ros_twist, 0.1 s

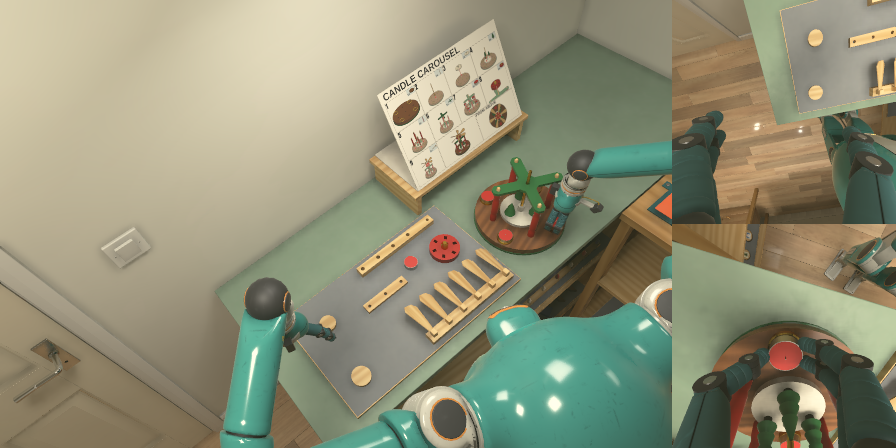R 425 -344 54, 3 4 -100, -55 83 2, 30, tips 0 -24 146, 12 23 147, -12 24 147. L 270 418 314, 1 1 -100, 0 -100 -1, 126, tips 0 75 145, 12 -74 147, -12 -74 147. Base. Camera -156 355 1286, 57 -10 -82, -37 -92 -14

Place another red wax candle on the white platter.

right_twist: {linear: {x: -0.008, y: -0.001, z: -0.017}, angular: {x: 0.00, y: 0.00, z: 0.00}}
right_gripper: {position: 0.015}
right_thumb: {thumb_x: 0.000, thumb_y: 0.000, thumb_z: 0.000}
right_index: {index_x: 0.000, index_y: 0.000, index_z: 0.000}
right_middle: {middle_x: 0.000, middle_y: 0.000, middle_z: 0.000}
left_twist: {linear: {x: 0.000, y: 0.000, z: 0.000}, angular: {x: 0.00, y: 0.00, z: 0.00}}
left_gripper: {position: 0.126}
left_thumb: {thumb_x: 0.000, thumb_y: 0.000, thumb_z: 0.000}
left_index: {index_x: 0.000, index_y: 0.000, index_z: 0.000}
left_middle: {middle_x: 0.000, middle_y: 0.000, middle_z: 0.000}
cmd_vel: {linear: {x: 0.000, y: 0.000}, angular: {z: 0.00}}
